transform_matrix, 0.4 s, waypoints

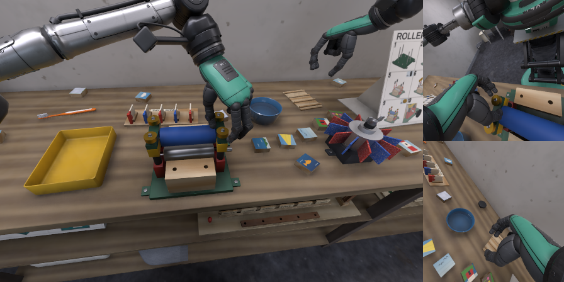R 619 -395 192, 1 1 -100, 91 42 1, 38, tips 15 21 124, 24 73 126, 6 73 125, -10 40 66, -21 39 60. L 433 -73 148, 0 1 -100, 75 67 1, 38, tips 15 -20 124, 24 -73 125, 6 -73 126, -10 -40 66, -22 -39 60. Base. Head -7 36. Camera 162 -11 394, 69 -10 -71, -12 -99 2
right matrix: -0.420 0.907 0.005 0.619 0.907 0.420 0.009 -0.395 0.006 0.009 -1.000 0.192; gripper: 0.038; thumb: 0.015 0.021 0.124; index: 0.024 0.073 0.126; middle: 0.006 0.073 0.125; ring: -0.010 0.040 0.066; little: -0.021 0.039 0.060
left matrix: -0.665 0.746 0.005 0.433 0.746 0.665 0.008 -0.073 0.003 0.009 -1.000 0.148; gripper: 0.038; thumb: 0.015 -0.020 0.124; index: 0.024 -0.073 0.125; middle: 0.006 -0.073 0.126; ring: -0.010 -0.040 0.066; little: -0.022 -0.039 0.060
base: 0.000 0.000 0.000
head: -0.121 0.621

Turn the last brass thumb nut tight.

right matrix: -0.420 0.907 0.006 0.618 0.907 0.420 0.008 -0.394 0.005 0.009 -1.000 0.192; thumb: 0.015 0.020 0.124; index: 0.024 0.074 0.125
left matrix: -0.998 0.059 0.004 0.434 0.059 0.998 0.015 -0.068 -0.003 0.015 -1.000 0.149; index: 0.023 -0.074 0.125; ring: -0.010 -0.040 0.065
head: -0.123 0.621
